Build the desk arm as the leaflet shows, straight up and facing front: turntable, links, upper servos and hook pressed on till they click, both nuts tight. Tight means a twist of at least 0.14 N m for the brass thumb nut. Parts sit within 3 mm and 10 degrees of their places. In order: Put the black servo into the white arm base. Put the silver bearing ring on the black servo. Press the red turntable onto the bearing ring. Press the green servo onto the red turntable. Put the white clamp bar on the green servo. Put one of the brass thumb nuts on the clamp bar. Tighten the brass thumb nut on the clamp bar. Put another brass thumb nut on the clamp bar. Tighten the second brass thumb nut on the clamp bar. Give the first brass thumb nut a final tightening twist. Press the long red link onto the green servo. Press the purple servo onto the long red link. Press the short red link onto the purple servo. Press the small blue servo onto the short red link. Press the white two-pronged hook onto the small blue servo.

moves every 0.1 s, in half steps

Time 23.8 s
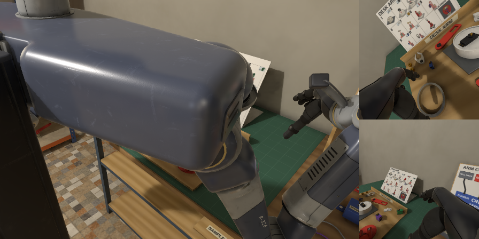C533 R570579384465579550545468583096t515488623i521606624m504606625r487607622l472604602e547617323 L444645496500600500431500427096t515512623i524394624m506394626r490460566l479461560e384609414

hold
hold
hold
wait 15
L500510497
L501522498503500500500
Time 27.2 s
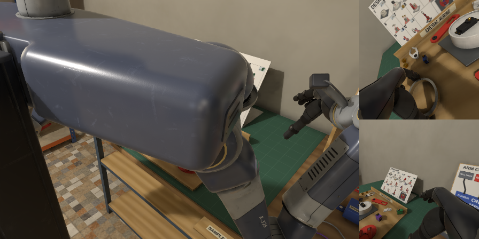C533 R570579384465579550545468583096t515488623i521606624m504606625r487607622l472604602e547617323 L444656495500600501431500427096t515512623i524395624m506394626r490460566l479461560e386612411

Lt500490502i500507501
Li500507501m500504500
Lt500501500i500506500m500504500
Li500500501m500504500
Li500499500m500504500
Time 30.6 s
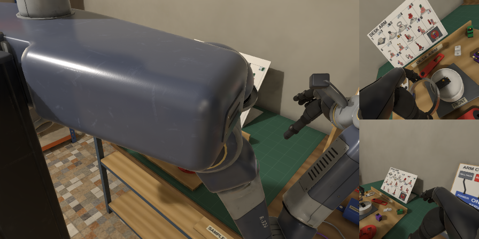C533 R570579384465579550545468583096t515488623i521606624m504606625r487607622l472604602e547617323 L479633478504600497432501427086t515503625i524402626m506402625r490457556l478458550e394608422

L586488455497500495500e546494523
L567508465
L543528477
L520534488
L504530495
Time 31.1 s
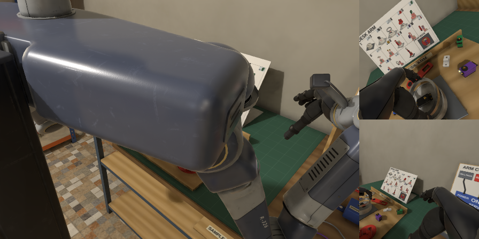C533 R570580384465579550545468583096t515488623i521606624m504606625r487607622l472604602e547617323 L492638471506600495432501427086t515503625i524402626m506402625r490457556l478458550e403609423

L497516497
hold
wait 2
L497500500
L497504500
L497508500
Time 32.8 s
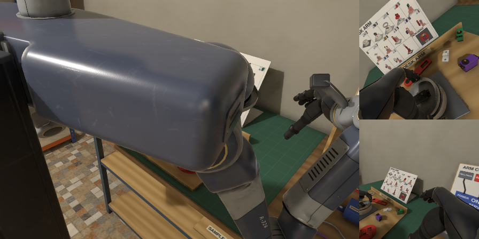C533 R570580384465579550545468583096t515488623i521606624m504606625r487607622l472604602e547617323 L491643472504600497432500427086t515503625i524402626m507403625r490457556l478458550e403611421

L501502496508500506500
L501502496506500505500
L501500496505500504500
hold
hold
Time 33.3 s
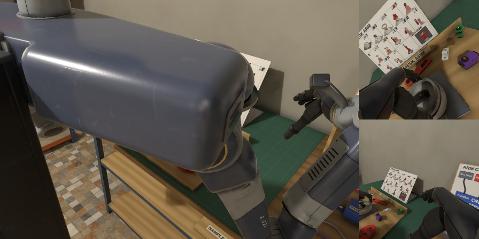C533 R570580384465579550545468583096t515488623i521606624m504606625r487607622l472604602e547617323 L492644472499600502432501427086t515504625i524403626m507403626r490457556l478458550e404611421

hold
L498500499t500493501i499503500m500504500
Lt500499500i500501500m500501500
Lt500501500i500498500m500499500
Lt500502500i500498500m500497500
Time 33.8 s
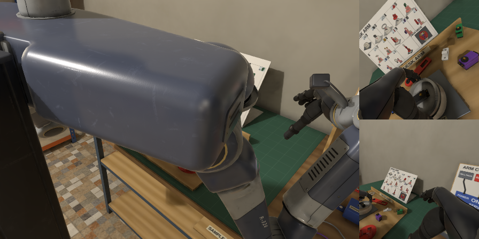C533 R570580384465579550545468583096t515488623i521606624m504606625r487607622l472604602e547617323 L492644472499600502432501427089t515506624i524401626m507402626r490457556l478458550e404611421

Lt500503500i500496500m500496500
Lt500506499i500495499m500493500r500501502l500501501
Li500496499m500494500r500501504l500501503
Li500497499r500503504l501502506
Lr500501505l501501504
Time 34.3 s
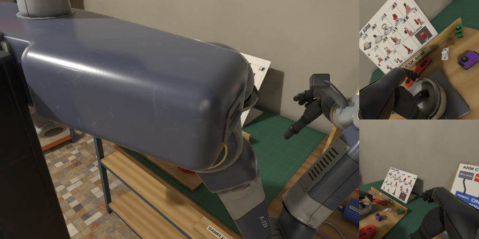C533 R570580384465579550545468583096t515488623i521606624m504606625r487607622l472604602e547617323 L492644472499600501432501427096t515512623i524395625m507394626r490460560l478460555e404611421

hold
Lr500500502l500500502
Lr500500502
L498496499r500500502
L498490499r500500502l500500502
L498482499r500500502
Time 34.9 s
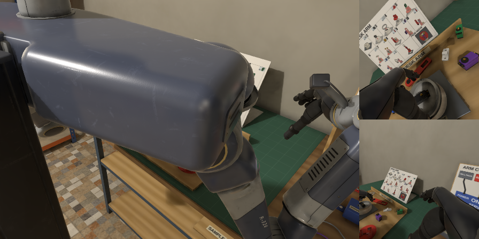C533 R570580384465579550545468583096t515488623i521606624m504606625r487607622l472604602e547617323 L492643472499600501432501427096t515512623i524395624m507394626r490460564l478460558e404611421

L498474499r500500502e499486517
L498466499l501501501
L497460497
L500464497
L498482499
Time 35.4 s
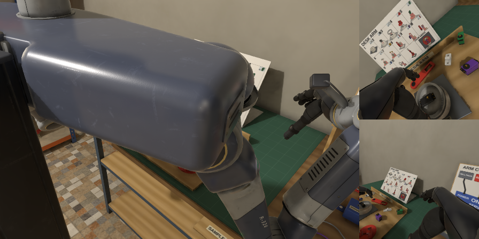C533 R570579384465579550545468583096t515488623i521606624m504606625r487607622l472604602e547617323 L492634472500600502432501427096t515512623i524395624m507394626r490460566l479461560e404608425

L498496499499500502500
hold
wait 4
L497500500
hold
hold
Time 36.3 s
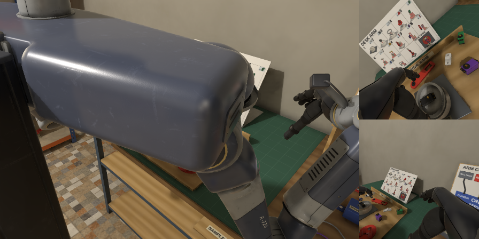C533 R570580384465579550545468583096t515488623i521606624m504606625r487607622l472604602e547617323 L492634472499600501432500427096t515512623i524395624m507394626r490460566l479461560e404607426

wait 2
Ri501500500r500494501l500499500
Ri502500500m501500500r500467498l502482507
Rm502500500r502439474l505451500
Ri502500500r502446453l507438474
Rr504471452l505458454
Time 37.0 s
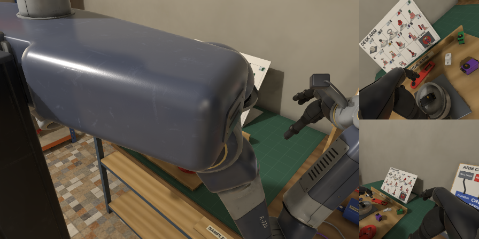C533 R570580384465579550545468583096t515488623i524605624m506606625r490542586l477543590e547617323 L492635472499600501432500427096t515512623i524395624m507394626r490460566l479461560e404607426

Rr502495473
Rr500499489l501500481
Rr500500495l501501493
R490504502496500502500t500507501i500490501m500492500 L490492497498498499500
R477514509487500510500t500512501i500485501m500488500e501498490 L471476494494494492500
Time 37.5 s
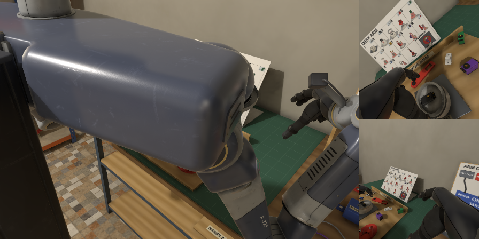C533 R569581384463580547545471584093t515492624i524599626m506602625r490540566l479539560e547617323 L491633471500600500432500426096t515512623i524395624m507394626r490460566l479461560e404607426

R459528518477502517500t500512501i500487500m500488500e502494479 L450458491488490487500
R441544526465508523500t500505500i500496500m500495500e508492472 L428442486481486482500
R432554534457512526500t500505500i500498500m500495500e519486471 L416434481480484480500
R434556538457518523500i500498500m500499500e529478475 L412430480483486480500
R441556547459526518500t500514501i499492500m500494500r500500498l500500498e543468484 L412432477486488480500
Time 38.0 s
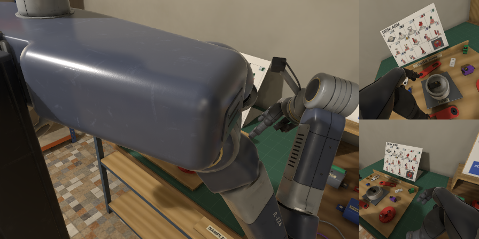C533 R552595393449583523557513581072t515503624i524589625m506592625r490540566l479539560e550614316 L470616467519597486443500418096t515512623i524395624m507394626r490460566l479461560e393610418

R451552564465534510500t500503500i500499500m500498500r500500499l500499500e555462513 L413432473488490480500
R460542579473540501500t500499500i500502500r500500501e555466552 L412434470491492479500
R465528591484542494500r500500501l500500501e547470584 L411436469496492480500
R465520597492542491500e534470602 L409438468498492480500
R458516596496540489500e521472612 L409438468501494480500
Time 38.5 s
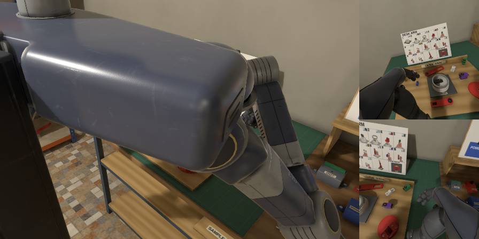C533 R542605417459588524583524551069t515505625i524589625m506590625r490540566l479539560e563604332 L447598459539591485451507413096t515512623i524395624m507394626r490460566l479461560e384614406

R448522587495536488500e504474619 L408438469507494480500
R435536568490532484500e484478620 L407438476512494479500
R427548543483528480500e468482612 L414442487514496478500
R423556516477520478500e477462601 L429452497514496480500
R424564493472512474500e504408603 L445462503511496483500
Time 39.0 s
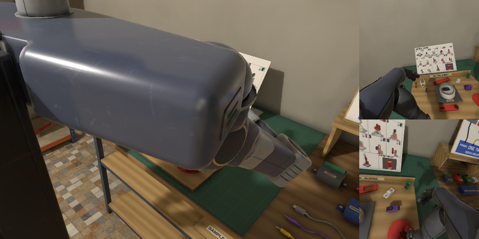C533 R523618430482597517596513526070t515505625i524589625m506590625r490540566l479539560e560597363 L425583456557582499459527413096t515512623i524395624m507394626r490460566l479461560e379615396

R434568470468506470500e506364613 L461472506509496487500
R451564459468502470500e479378603 L475480505506498492500
R476554472481502482500e475432560 L489488501
R493544489e489472522 L498496499501500498500
R501532496e500486506 L503498497
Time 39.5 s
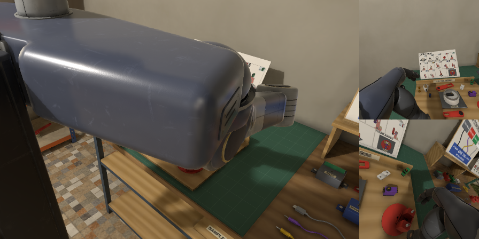C533 R515633423501600500598499522070t515505625i524589625m506590625r490540566l479539560e557573384 L420580457561579502461532414096t515512623i524395624m507394626r490460566l479461560e378615395

R503520497e500492503
hold
hold
hold
hold
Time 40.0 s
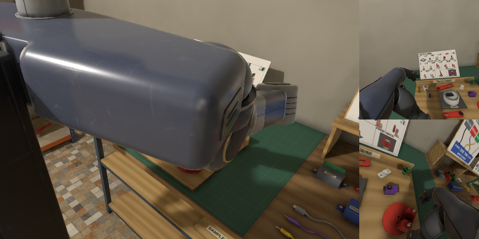C533 R515635423500600500598500522070t515505625i524589625m506590625r490540566l479539560e557572384 L420580457561579502461532414096t515512623i524395624m507394626r490460566l479461560e378615395

R501500496 L504498495
L505498494
hold
hold
R500514497e499490504
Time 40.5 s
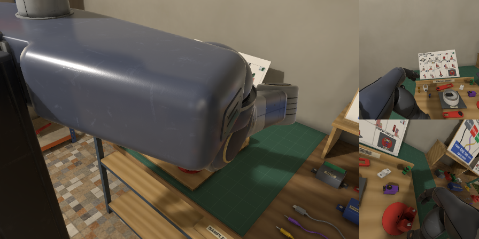C533 R515636423500600500598500522070t515505625i524589625m506590625r490540566l479539560e557572384 L421579457561579502461532414096t515512623i524395624m507394626r490460566l479461560e378615395

R501530498500498500500e495486509
R501540498e492500506
R503544497e492516501
R503538497e494518498
R500528497e496514499
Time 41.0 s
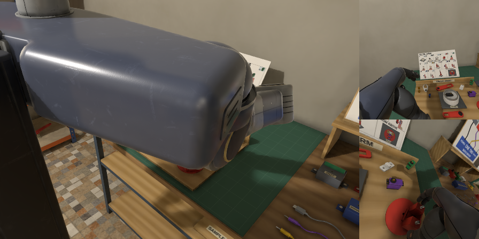C533 R516646423500600500597500523070t515505625i524589625m506590625r490540566l479539560e556573385 L421579457561579502461532414096t515512623i524395624m507394626r490460566l479461560e378615395

R500518497
R500510497
hold
R501500498
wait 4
Rt500504500i500495500m500495500
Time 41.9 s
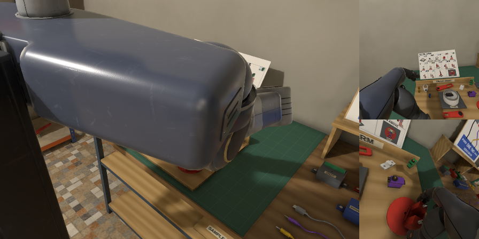C533 R516649423500600500597500523069t515505625i524589625m506589625r490540566l479539560e555574385 L421580457561579502461532414096t515512623i524395624m507394626r490460566l479461560e378615395

hold
Rt500504500i500495500m501495500
Rt500504500i500495500m501495500
Ri500495500m500495500
Rt500504500i500495500m500495500
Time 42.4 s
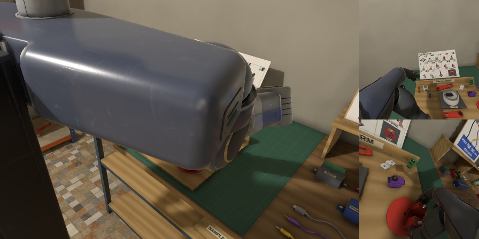C533 R516649423500600500597500523056t515510625i524581625m506581625r490540566l479539560e555574385 L421580457561579502461532414096t515512623i524395624m507394626r490460566l479461560e378615395

Rt500499500i500501500m500495500
Rt500505500i500498500m500498500
Rt501517498i499492499m500493498r500500498l500500498
Rt502529495i499486498m499489497r500500497l501500497
Rt502529494i499486498m499487496r500500497
Rt502530494i499484498m499485496r500500497l501501497
Rm500484496r500500497
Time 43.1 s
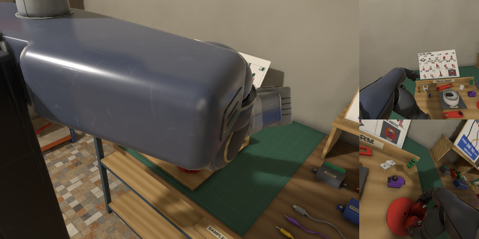C533 R516649423500600500597500523052t515512624i524580625m506580625r490540562l479540556e555574385 L421580457561579502461532414096t515512623i524395624m507394626r490460566l479461560e378615395

Rr500500497l500500498
Rm500485496r500500497l500500498
R500496497
R500490497r500501497l500501498
R500484497
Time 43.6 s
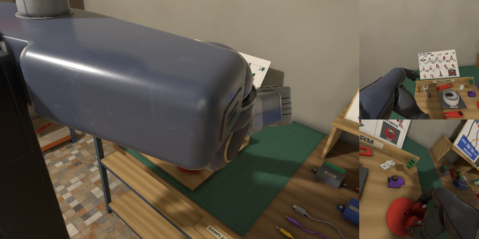C533 R515648423500600500597500523052t515512625i524579625m507579625r490540558l479540553e555574385 L421580457561579502461532414096t515512623i524395624m507394626r490460566l479461560e378615395

R503478497
R500462500500494500500r499501499l500501499
R496438507500482500500e513458503
R493436520500468500500e510446506
R487454531500454500500r500502499l500500499e512452502
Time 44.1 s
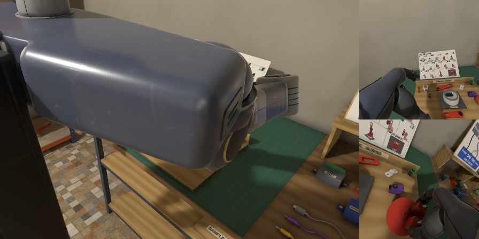C533 R515636426500600500593500536052t515512625i524579625m507579625r490541556l478542552e558566386 L421579457561579502461532414096t515512623i524395624m507394626r490460566l479461560e378615395

R483468538500446500500e513460498
R484476541500444500500e512464495
R484480544502444501500e512468492
R484484544502444501500e515472489
R482484545502444501500e516474487
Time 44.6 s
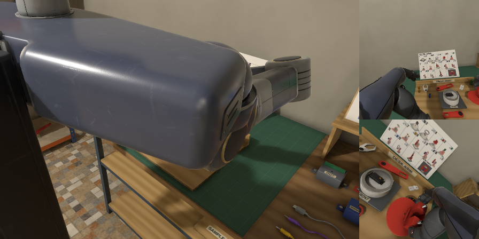C533 R510629438500600500562500579052t515512625i524579625m507579625r490543556l478542551e561556384 L421580457561579502461532414096t515512623i524395624m507394626r490460566l479461560e378615395

R482484545502444501500e513480488
R482486545500446500500e511484491
R482486545502444501500e508484491
R482486545502444501500e506486492
R482484545502444501500e503486497
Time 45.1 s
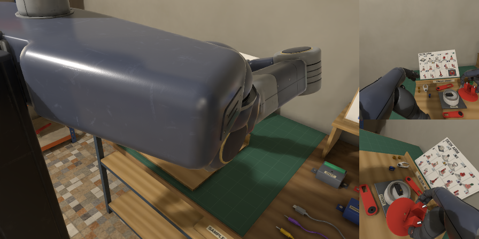C533 R504626451501600500512500599052t515512625i524579625m507579625r490543556l478542551e563551382 L421580457561579502461532414096t515512623i524395624m507394626r490460566l479461560e378615395

R482486545500444503500
R482486545499444502500
R481486547502446501500
R481484547503446503500
R482490545502444501500
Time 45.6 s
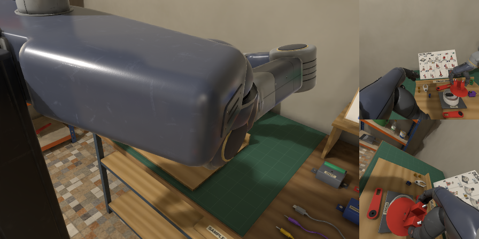C533 R499622465500600500460500592052t515512625i524579625m507579625r490543556l478542551e561551385 L421580457561579502461532414096t515512623i524395624m507394626r490460566l479461560e379614395

R482494545500442500500
R482506540500450500500
R487520531502462501500
R493530518503476500500
R497532503
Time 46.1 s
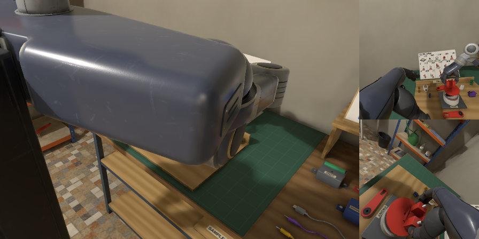C533 R495626476500600500427500569052t515512625i524579625m507579625r490543556l478542551e551564391 L421580457561579502461532414096t515512623i524395624m507394626r490460566l479461560e379614395

R501522496
R501508496
R501500498
hold
hold
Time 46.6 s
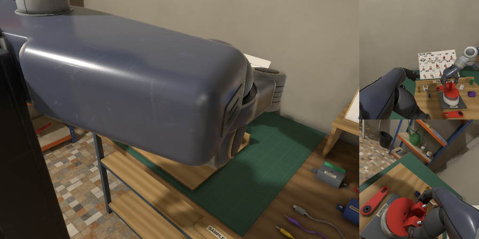C533 R495629476500600500427500568052t515512625i524579625m507579625r490543556l478542551e550566391 L421579457561579502461532414096t515512623i524395624m507394626r490460566l479461560e379614395

R501500496
R503504497499500502500
R503508497
R501510498
R503510500t501530493
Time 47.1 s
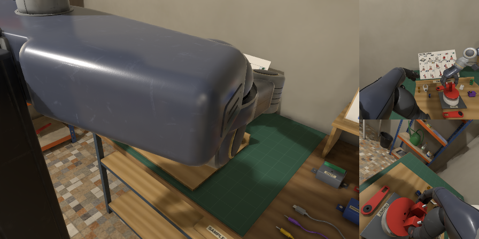C533 R495631476500600499427500568052t515512625i524579625m507579625r490543556l478542551e550568391 L421580457561579502461532414096t515512623i524395624m507394626r490460566l479461560e379614395

R503508497
R501508496
R501508496e499504502
R500506497e496500505
R501504498e496502502
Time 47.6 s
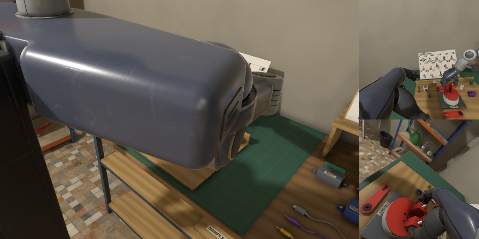C533 R495634476500600499427500568052t514512624i524579625m507579625r490543556l478542551e549569391 L421580457561579502461532414096t515512623i524395624m507394626r490460566l479461560e378615395

R500506497e495504503
R501508496e496506502
R501510496500498500500e496510499
R501516496e494510500
R501520496
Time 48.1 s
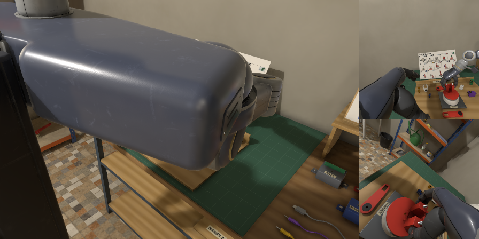C533 R495634476499600500427499568052t514512624i524579625m507579625r490543556l478542551e549570391 L421579457561579503461533414096t515512623i524395624m507394626r490460566l479461560e378615395

R501524496
R501528493t503531494m499486497
R501532493
R501536493497500500500
R502538494
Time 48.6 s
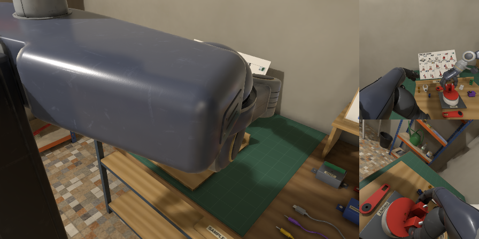C533 R495635476499600501427499568052t514511624i524578625m506578624r490543556l478542551e548571391 L421579456561579503461533414096t515512623i524395624m507394626r490460566l479461560e378615395

R502500501500500500500
R502492501
hold
hold
hold
